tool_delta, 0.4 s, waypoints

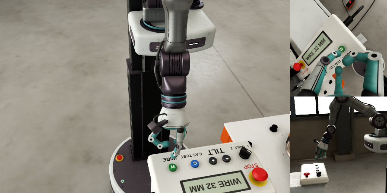R 69 553 395, 2 88 -47, -41 43 80, 8, tips 0 0 123, 14 8 91, -14 8 91. Camera 1584, 0 67 74, 100 0 0

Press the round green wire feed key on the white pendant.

R502498413498499500501t500500500i500500501m500500501
